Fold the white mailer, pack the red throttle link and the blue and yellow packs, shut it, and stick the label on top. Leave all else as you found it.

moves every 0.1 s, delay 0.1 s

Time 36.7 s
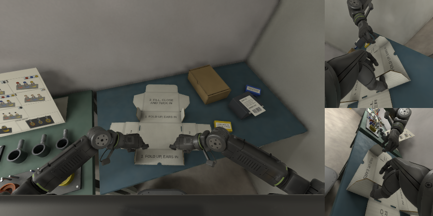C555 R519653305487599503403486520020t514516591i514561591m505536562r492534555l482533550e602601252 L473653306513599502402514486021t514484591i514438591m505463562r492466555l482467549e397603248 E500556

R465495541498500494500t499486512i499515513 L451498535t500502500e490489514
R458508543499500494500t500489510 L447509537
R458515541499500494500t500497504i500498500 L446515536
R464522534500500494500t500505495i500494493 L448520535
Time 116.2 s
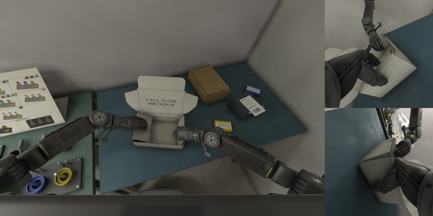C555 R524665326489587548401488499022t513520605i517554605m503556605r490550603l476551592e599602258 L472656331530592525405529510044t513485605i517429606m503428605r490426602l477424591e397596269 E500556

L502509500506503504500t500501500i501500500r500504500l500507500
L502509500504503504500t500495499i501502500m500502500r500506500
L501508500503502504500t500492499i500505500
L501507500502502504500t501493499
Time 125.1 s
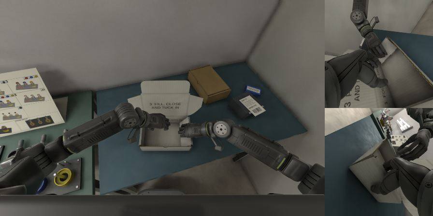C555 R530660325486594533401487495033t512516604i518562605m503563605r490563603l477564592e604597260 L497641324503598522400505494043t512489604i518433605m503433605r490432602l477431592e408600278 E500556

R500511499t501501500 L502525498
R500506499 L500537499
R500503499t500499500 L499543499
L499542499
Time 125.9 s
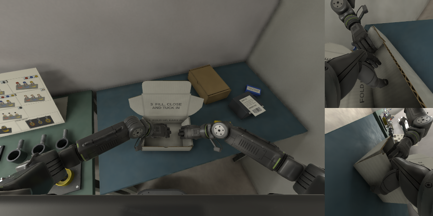C555 R531664324487594532401488495034t513516604i518562605m503563605r490563603l477564592e602599260 L498664324503598521400505493044t512489604i518433605m503433605r490432602l477431592e414605275 E500556

L499514499
Ri500499500 L499509499
hold
hold
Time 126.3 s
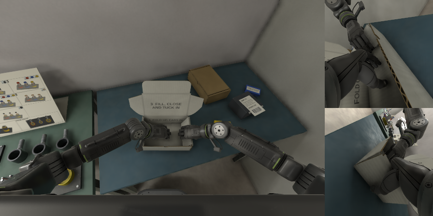C555 R531664325487594532401488495034t513516604i518563605m503563605r490563603l477564592e602599261 L498667325502598522400504493044t510489604i518433605m503433605r490432602l477431592e415606275 E500556

Lt503500501
hold
Lt504500501
hold
Lt504500501
R499500502 Lt504500501
Ri500498500 Lt505500501i499500500
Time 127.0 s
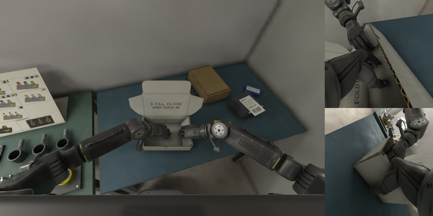C555 R531664325487594532401488495034t513516604i518563605m503563605r490563603l477564592e602599261 L498667325502598522400503493044t511489604i518433605m503433605r490432602l477431592e416606275 E500556

hold
hold
R501500501t500503500i500499500m500497500r500496500l500499500
R503501500t500505500m500495500r500494500l500497500
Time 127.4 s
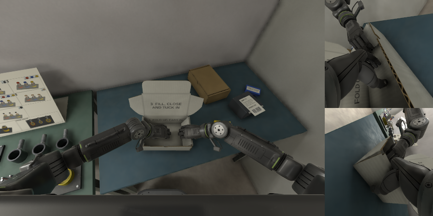C555 R531664325487594532401488495034t513516604i518562605m503563605r490562603l477564592e601599261 L498666325501598522400503493044t512489604i517432605m503433605r490432602l477431592e416606275 E500556

R503501500500499500500i499500500m500495500r500494500 Lt505500501i501500500
R502501500t500504500m500495500r500494500l500497500
R502501500500499502500t500504500m500500499r500494500l500496500 Lt506500501
R502501500500498503500t500501500i501499500m500499499r500498499l500495500
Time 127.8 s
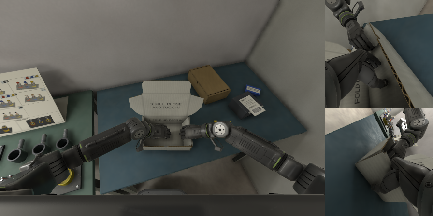C555 R532665325487594532401488494027t513521604i517562605m503558606r490555603l477561592e602599261 L498666325501598522400503493044t512489604i518433605m503433605r490432602l477431592e416606275 E500556

R502501500500498504500t501512497i500492499m500496499r500499499 Lt506500501
R502501500500498505500t503524491i500485496m500492498r500497499l500497500
R501500500500499505500t504530486i500483495m500490497r500495498
R500500500500499504500i500488496r500496499 Lt506500501
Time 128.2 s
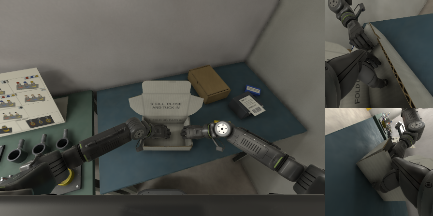C555 R533665325482593531402483492014t513526603i517553604m503553604r490553602l477556592e602599260 L498666325501598522400503493044t512489604i518433605m503433605r490432602l477431592e416606275 E500556

Rt504530486m501494499r500497499l500497500
Rt503529486i500496499m501496499l500496500
Rt503529486i500495499m500496499r500498500l500496500 Lt506499501
R497501499501499501500t503529485i499493498m500495498l500496500
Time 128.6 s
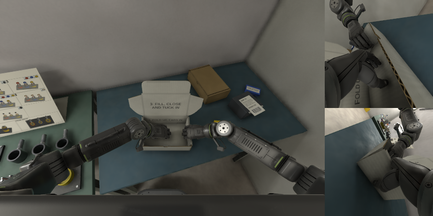C555 R533665325480593531402481492005t513530603i518547602m504547603r490549601l477552592e601599260 L498666325501598522400503493045t512490605i518433605m503433605r490432602l477431592e415606275 E500556

R496501498505500500500 Lt506498501
R496501497510500499500r500498500
R496501497513501499500i500494498
R495502496515501498500
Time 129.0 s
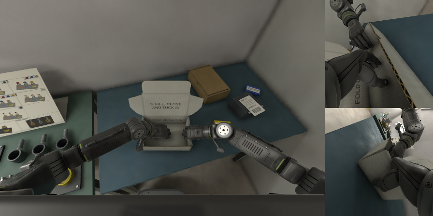C555 R533665325481591537402483492005t514530603i517547603m504547603r489548601l477549592e602599259 L498666325501598522400503493045t513490605i518433605m503433605r490432602l477431592e415606275 E500556

R495503496515501498500m500494498r501498499
R495503495515500498500t500528485m500494497r501497499
R495504496512500499500t500528486i500490496m500495498 Lt506496500
hold
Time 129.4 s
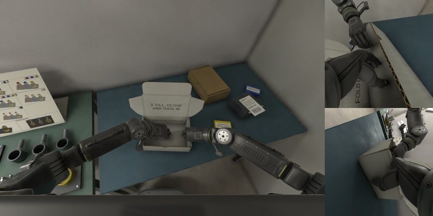C555 R533664325485587548401487492004t519531603i517548603m504547604r490547601l477549592e603599256 L498666325501598522400503493046t513491605i518433605m503433605r490432602l477431592e415606276 E500556

hold
Lt505496500
Rt497528485 Lt505496500
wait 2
R497506498505499500500
R498508499503499500500 Lt505498501
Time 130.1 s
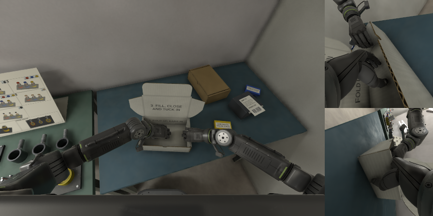C555 R533664325485586549401487492004t520531603i518547603m504547604r490547601l477549592e604599255 L498666325501598522400503493043t513488604i518433605m503433605r490432602l477431592e416606276 E500556

R498509499502499500500
R499509499t497526487i499492496 Lt505499501
R499510499503499500500t497523489i499493497m500496498r500498500
Rt497517493i499495498m500497499r500499500
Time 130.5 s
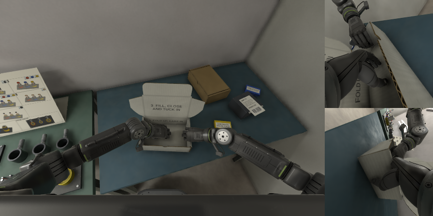C555 R533664325485587546401487492004t519531603i518548603m504547604r490547601l477549592e604599256 L498666325502598522400503493042t512487604i518433605m503433605r490432602l477431592e416606276 E500556

Rt499506498i500498499m500499499 Lt505500501
R498511499t500499500i501500500m500501500r500501500l500501500 Lt506501501
Rt500499500i501501500m500501500r500502500l500502500 L500509500499500498500
R499511499t500499499i500502500m500502500r500503500l500503500 Lt506502501
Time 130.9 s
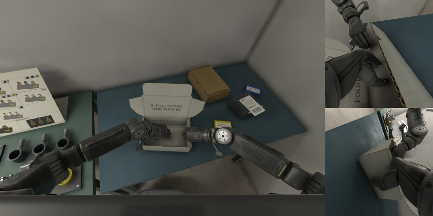C555 R533664325485588546401487492006t519529604i518548603m504548604r490547602l477549592e604599256 L498666325502598522400503493042t512487604i518433605m503433605r490432602l477431592e416606276 E500556

Rt500499499i500503500m500503500r500503500l500503500
Rt500498499m500503500r500503500l500503500
Rt500498500i500501500
Ri500499500
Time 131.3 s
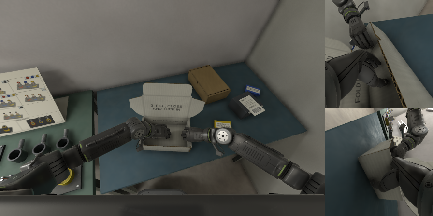C555 R533664325485588546401487492011t520527603i518551603m503551604r490551602l477553592e604599256 L499666325502598522400503493042t512488605i518433605m503433605r490432602l477431592e416606276 E500556

R500511499t498498501i500500501m500502501r500503500l500504500 Lt506502500
R500512499t496498501i500502501m500503501r500503500
R499513498t495498501i499503501
Rt496499501i499503501m500502501r500502500 Lt506503501
